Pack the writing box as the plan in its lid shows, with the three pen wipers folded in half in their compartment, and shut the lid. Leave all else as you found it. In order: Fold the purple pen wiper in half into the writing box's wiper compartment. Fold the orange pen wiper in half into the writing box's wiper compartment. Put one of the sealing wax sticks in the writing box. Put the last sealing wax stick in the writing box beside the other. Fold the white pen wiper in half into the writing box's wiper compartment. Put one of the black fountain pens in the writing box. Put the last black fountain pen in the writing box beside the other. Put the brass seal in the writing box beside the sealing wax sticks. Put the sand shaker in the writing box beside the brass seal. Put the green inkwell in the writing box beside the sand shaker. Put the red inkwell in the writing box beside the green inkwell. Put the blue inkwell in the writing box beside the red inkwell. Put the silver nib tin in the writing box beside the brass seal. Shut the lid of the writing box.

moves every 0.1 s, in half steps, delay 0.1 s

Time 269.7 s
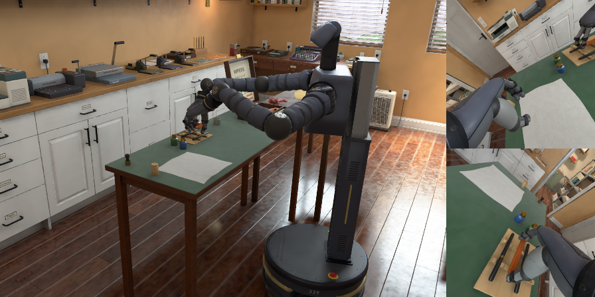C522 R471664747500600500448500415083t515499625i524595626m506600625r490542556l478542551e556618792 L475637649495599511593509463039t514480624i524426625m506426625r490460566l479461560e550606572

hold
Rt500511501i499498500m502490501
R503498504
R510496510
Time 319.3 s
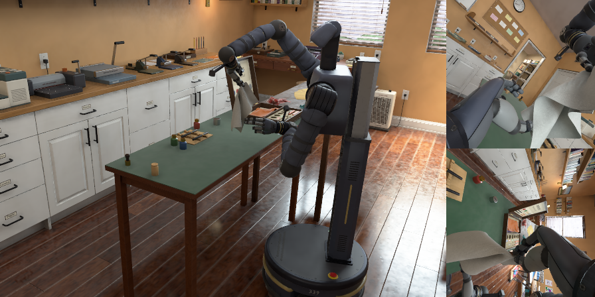C522 R525605733562576519471500596000t514538624i524547625m507548626r490542556l478542551e565541743 L535647714403503524524536590062t515492624i524415625m506414625r490460566l479461560e578678650

hold
hold
hold
hold
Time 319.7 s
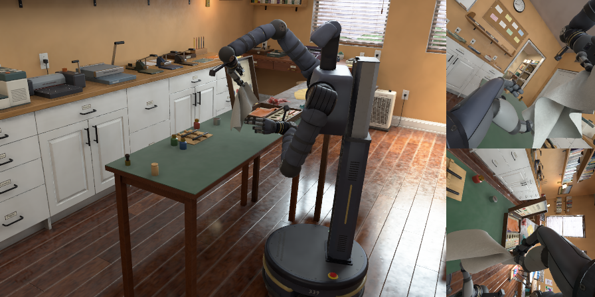C522 R525605733562577518471500596000t514538624i524547625m507549626r490542556l478542551e565541743 L535647714403503524524536590062t515492624i524415625m506414625r490460566l479461560e578678650

hold
hold
hold
hold
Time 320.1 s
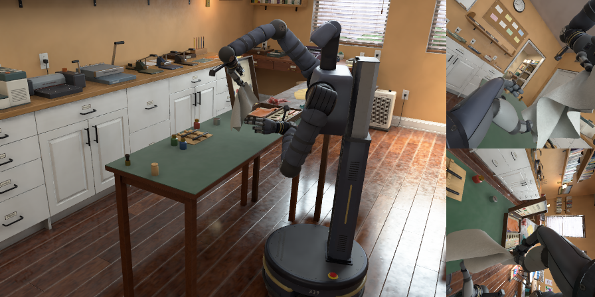C522 R525605733562577518471500596000t514538624i524547625m507549626r490542556l478542551e565541743 L535647714403503524524536590062t515492624i524415625m506414625r490460566l479461560e578678650

hold
hold
hold
hold
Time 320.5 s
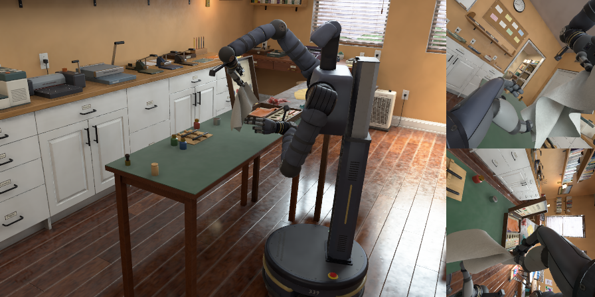C522 R525605733562577518471500596000t514538624i524547625m507548626r490542556l478542551e565541743 L535647714403503524524536590062t515492624i524415625m506414625r490460566l479461560e578678650

hold
hold
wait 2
L500500498t500499500m500501500
L497502495i500501500m500501500
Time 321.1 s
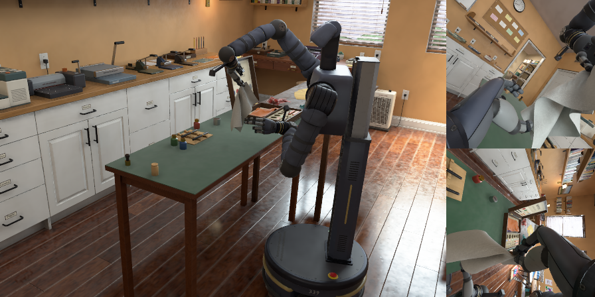C522 R525605733562577518471500596000t514538624i524547625m507548626r490542556l478542551e565541743 L535647714403503524524536590062t515492624i524415625m506414625r490460566l479461560e578678650

L494502491498502500500t500494500i500504500m500502500l500500499
L491502488498504500500t500496500m500503500l501500500e508506480
L487502488500504500500t500494500i500503500m500503500e514508479
L486504491500504502500t500488499i500506500m500507499r500500497l500500498e515506483
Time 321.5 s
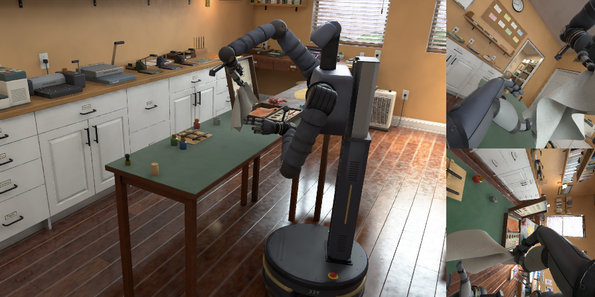C522 R525605733562576518471500596000t514538624i524547625m507549626r490542556l478542551e565541743 L533648712404504526526537589055t515488624i524418625m506417625r490460566l479461560e580679646

L485502497t500499500i500501500m500501500r499500500l499500500e512504491
L484502501500500500500t500494500i500505500m500504500r500500499l500500499e512502500
L483502506t500504500i500501500m500501500r500500502l500500501e509502506
L482502510t500501500m500502500e508500511
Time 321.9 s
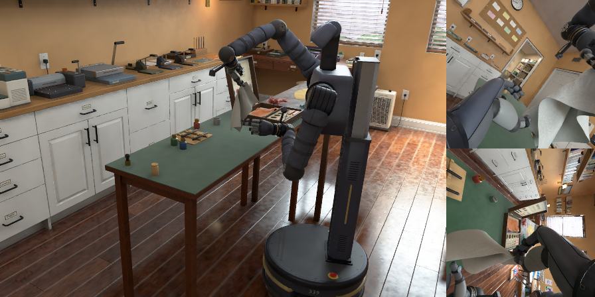C522 R525605733562577518471500596000t514538624i524547625m507549626r490542556l478542551e565541743 L530648712404503527526537589044t515481624i524423625m506421625r490460565l478461559e582679645

L484502513500496502500e497498517
L489502515500494502500e484494524
L489502517500492502500t500495500i500502500m500502500r500500499l501500499e479490527
L489502517501490504500t500501500i500499500m500500501r500501500l501500500e477488529
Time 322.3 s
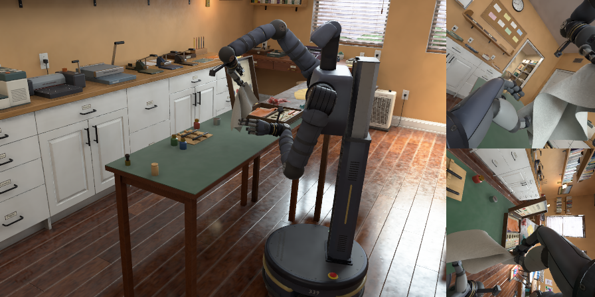C522 R525605733562576518471500596000t514538624i524547625m507549626r490542556l478542551e565541743 L527649714403502524523537590045t515483624i524423625m506422625r490460566l478461559e580678650

L489502515501490504500t500496500i500502500m500502500r500500499e477488527
L490500512501492504500t500502500i500500501m500501500r500500501e479490525
L492500510500494502500i500501500e479490517
L495500505500496500500e482492512
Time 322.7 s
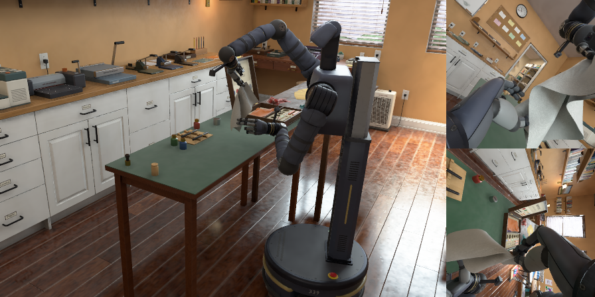C522 R525605733562576518471500596000t514538624i524547625m507549626r490542556l478542551e565541743 L524649717402499517516537592042t515481624i524424626m506424625r490460566l479461559e575676655

Lm500499500e489494504
L500500500
hold
hold
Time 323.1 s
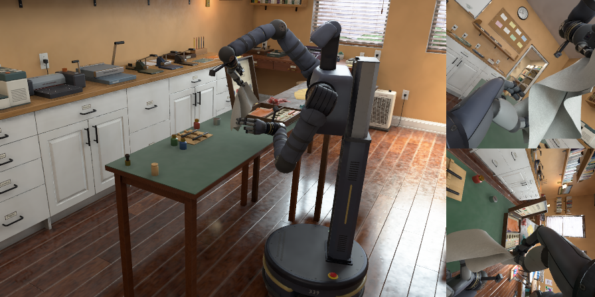C522 R525605733562577518471500596000t514538624i524547625m507549626r490542556l478542551e565541743 L524649717401499516515537592044t515483624i524424625m506423625r490460567l479461559e574675655

hold
hold
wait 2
Lt500494500i500505500m500506500
Lt500488500i500511500m500512500
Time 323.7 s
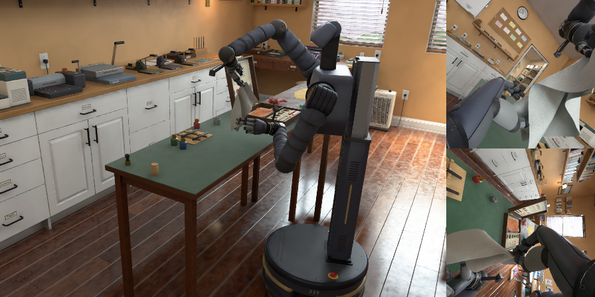C522 R525605733562577518471500596000t514538624i524547625m507549626r490542556l478542551e565541743 L524649717401499516515537592043t515483624i524424625m506423625r490460567l479461559e574675655

Lt500498500i500501500m500501500r500500499
Lt501491498i499504499m500504498r500500498l500500499
Lt500497500i500504500m500505500r500500499l500500501
Lt500498500i500504500m500504500l500500501
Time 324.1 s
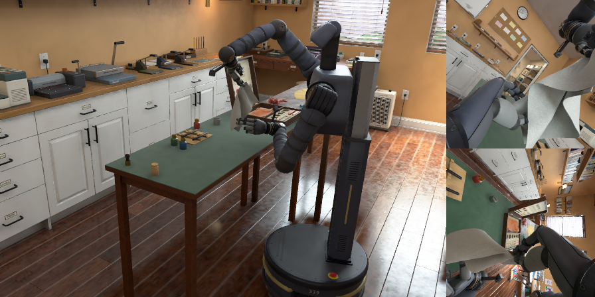C522 R525605733562577518471500596000t514538624i524547625m507549626r490542556l478542551e565541743 L524649717401499516515537592027t516473623i523431625m506431624r490460565l479461559e574675655

Lt499499501i501503501m500503501r500500501
Lt500493499i500503500m500503499r500499500l500500499
Lt501482495i499508498m500509497r500500497l500500497
Lt502478492i498511496m499511495l501500497
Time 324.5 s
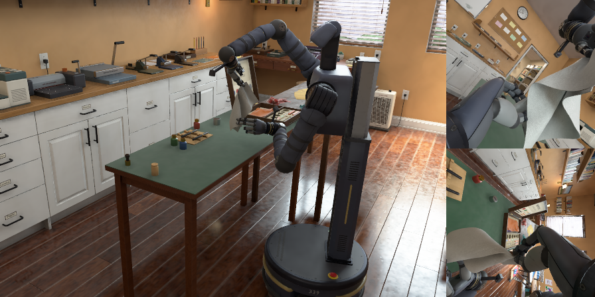C522 R525605733562577518471500596000t514538624i524547625m507549626r490542556l478542551e565541743 L524649717401499516515537592016t515468624i524436625m506437625r490460565l479461559e574675655

Lt501489496i499507498m500506498r500500497l501499497
Lt500501501i500501500m500500501r500500497l501499497
Lt500505503i500499501m500499502r500500497
Lt499506502r500500497l500500498
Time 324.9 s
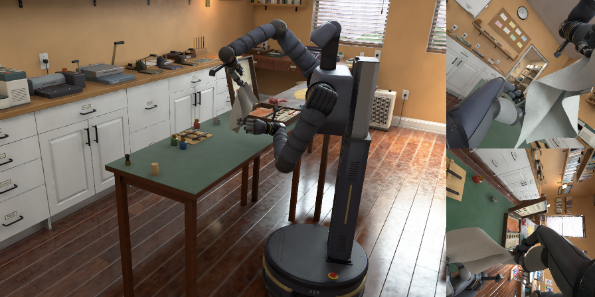C522 R525605733562577518471500596000t514538624i524547625m507549626r490542556l478542551e565541743 L524649717401499516515537592001t516458621i523442624m506442623r490460561l479460555e574675655

Lt499505502i501499501r500499498l500500498
Ll500499499
Lt500502501r499499501l500500501
Lt500502501m500500501r499500502l500500502
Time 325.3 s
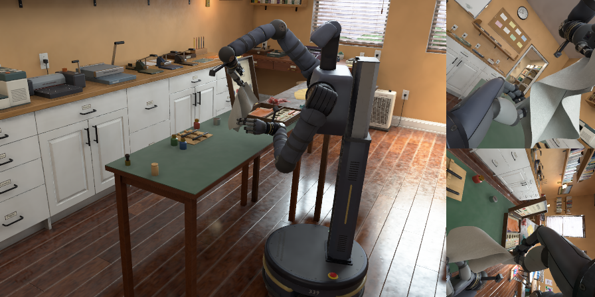C522 R525605733562577518471500596000t514538624i524547625m507549626r490542556l478542551e565541743 L524649717401499516515537592007t515464623i524441625m506442624r490459559l479459553e574675655

Lr500500503l500501503
Lr500500503
hold
Lr500500502l501500501
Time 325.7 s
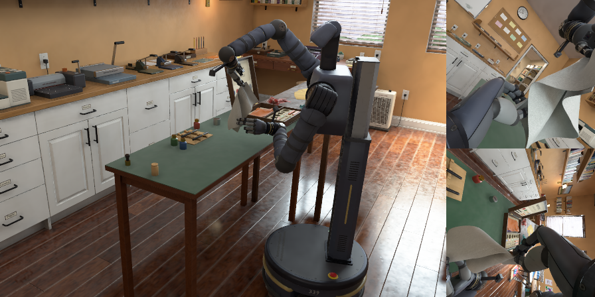C522 R525605733562577518471500596000t514538624i524547625m507549626r490542556l478542551e565541743 L524649717401499516515537592009t515465624i524441625m506441625r490459562l478460556e574675655

Ll501500501
Ll500500501
Lr500500501l500500501
hold
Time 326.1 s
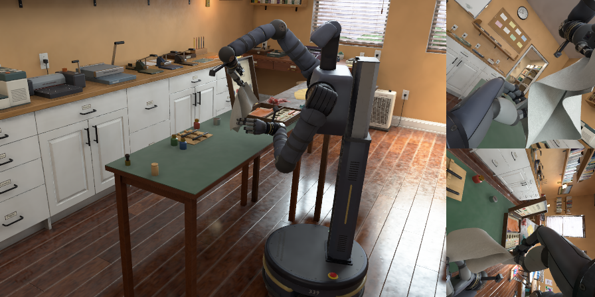C522 R525605733562577518471500596000t514538624i524547625m507549626r490542556l478542551e565541743 L524649717401499516515537592009t515466624i524441625m506441625r490459564l479460558e574675655

hold
hold
hold
hold
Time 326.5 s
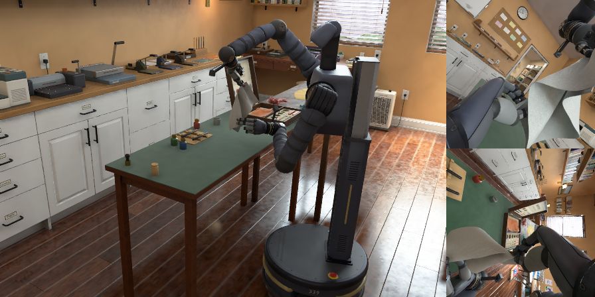C522 R525605733562577518471500596000t514538624i524547625m507549626r490542556l478542551e565541743 L524649717401499516515537592010t515466624i524441625m506441625r490459565l478460559e574675655

Lt500501500l500500501
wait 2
Lr500500501
hold
Lt501495499i500502500m500502499
Lt501486495i499506498m500506497r500500498l501500498
Lt503477491i498511496m500510495r500500497
Lt503477490i498511496m499511495r500500497l501500497
Lr500500497
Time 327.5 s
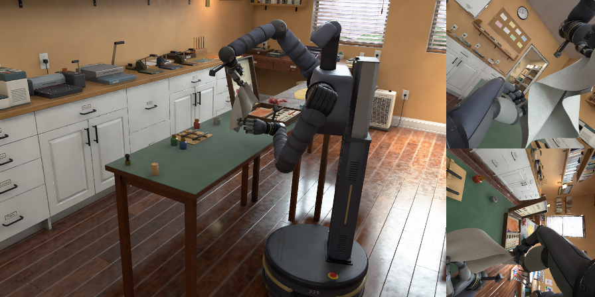C522 R525605733562577518471500596000t514538624i524547625m507549626r490542556l478542551e565541743 L524649717401499516515537592000t516459622i523444624m506446623r490459563l479460557e574675655

Lt503479490i498512496r500500497l500500498
Lt503478489m500510495r500500497l500500498
Lt503477489i497513495m500511495r500500497l500499498
Ll500499498
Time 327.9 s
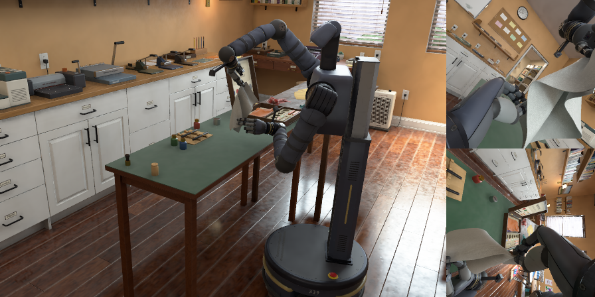C522 R525605733562577518471500596000t514538624i524547625m507549626r490542556l478542551e565541743 L524649717401499516515537592000t516458622i524444625m505446623r490460560l479460554e574675655

Lr500499498l500499498
Lt503476489i498514495l500499498
Lr500499498
Li498514494m501511494r499499499l500499499
Lr499499499
Lt503475488r499499499
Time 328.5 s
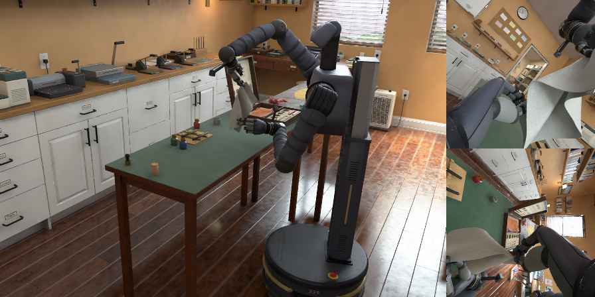C522 R525605733562577518471500596000t514538624i524547625m507549626r490542556l478542551e565541743 L524649717401499516515537592000t516459623i523444625m507447624r490458556l478458551e574675655

Li497514494
hold
Lr500499500
hold
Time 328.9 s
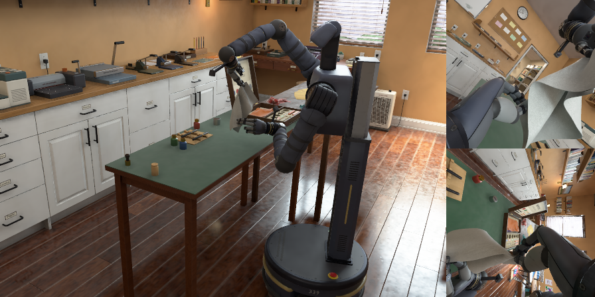C522 R525605733562577518471500596000t514538624i524547625m507549626r490542556l478542551e565541743 L524649717401499516515537592000t516458623i522444625m508447624r489457556l478458551e574675655

hold
hold
hold
hold
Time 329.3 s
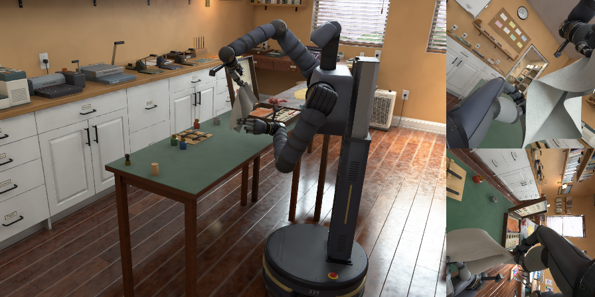C522 R525605733562577518471500596000t514538624i524547625m507549626r490542556l478542551e565541743 L524649717401499516515537592000t516458623i522444625m508447624r490457556l478458551e574675655

hold
hold
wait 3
R500500500500498500500 L498500498
R498502500498494498500e496504509 L497500496498504500500
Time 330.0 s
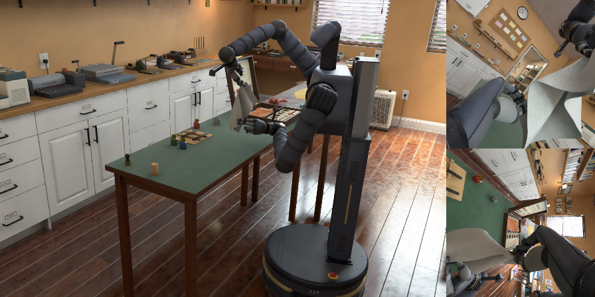C522 R525605733562577518471500596000t514538624i524547625m507549626r490542556l478542551e565541743 L524649717401499516515537592000t516458623i522444625m508447624r490457556l478458551e574675655

R495504503496488499500e492506522 L494498493494508499500
R493506504496484499500e492508530 L492496489489510498500
R491506504494480499500e490510533 L489496488487512497500e501508463
R491508504492476500500e491512537 L491496486487514497500
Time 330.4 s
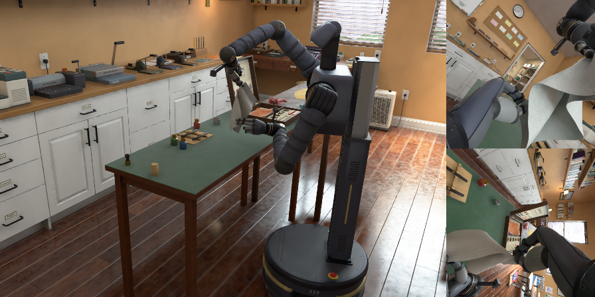C522 R524606733560576522462503593000t514538624i524547625m507549626r490542556l478542551e563543749 L522648716402501522520542589000t516459623i522444625m508447624r490457556l478458551e572676649

R491508506492474500500e494512538 L491496486487514497500
R491508506494476501500e496506529 L489496486487514497500
R489508504494476501500 L487496486487514495500
R489508504492474502500 L487494484487514495500
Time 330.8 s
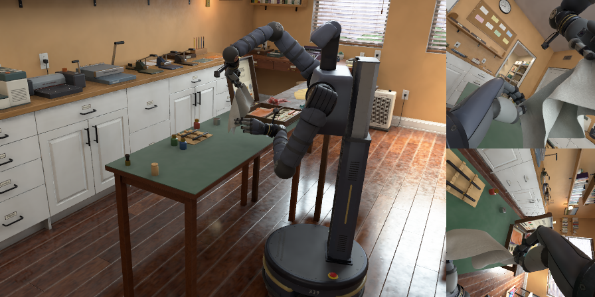C522 R521608735556578529446508584000t514538624i524547625m507549626r490542556l478542551e562544755 L520648713405507532531549581000t516458623i522444625m508447624r490457556l478458551e570676640

R489510504492474502500 L489494484487514495500
R489508504492476502500 L489494486486514493500
R489508504491476504500 L489494488486514493500
R489510504491476504500 L489492488486512493500
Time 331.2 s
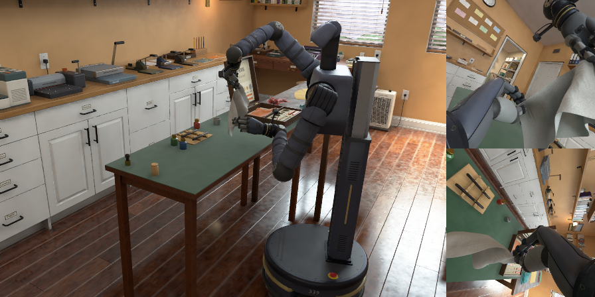C522 R519610736549580534432512572000t514538624i524547625m507549626r490542556l478542551e564544760 L518647711410515540542555572000t516458623i522444625m508447624r490457556l478458551e568675631

R489510504493476504500 L489492488486512493500
R489510504493474506500 L489492488486512491500
R489510504491474506500 L487494486485512489500
R489508504491476506500e512498528 L487492486485512489500
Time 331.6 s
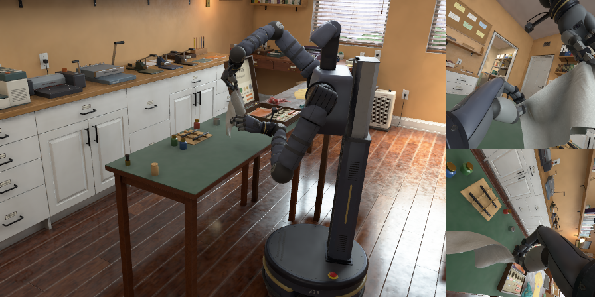C522 R516612737540584537419513557000t514538624i524547625m507548626r490542556l478542551e565544766 L515646708415525546551559562000t516458623i522444625m508447624r490457556l478458551e565673624

R487510507491476506500e512500526 L489490488486512491500
R487510505491476506500 L489490488486510491500
R487510505491476506500 L488492490485510489500
R487512505489478506500 L488492490485510487500
